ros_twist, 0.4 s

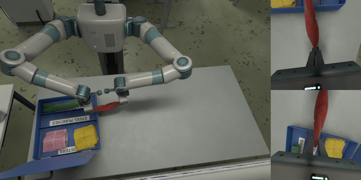R 549 -80 995, 0 0 -100, 97 24 0, 15. L 501 120 995, 0 0 -100, -97 -23 0, 5. Base. Camera 937 157 2045, -45 5 -89, 3 100 4

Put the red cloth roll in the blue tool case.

right_twist: {linear: {x: 0.000, y: 0.000, z: 0.000}, angular: {x: 0.00, y: 0.00, z: 0.00}}
right_gripper: {position: 0.008}
left_twist: {linear: {x: 0.000, y: 0.000, z: 0.000}, angular: {x: 0.00, y: 0.00, z: 0.00}}
left_gripper: {position: 0.007}
cmd_vel: {linear: {x: 0.030, y: -0.069}, angular: {z: -0.068}}
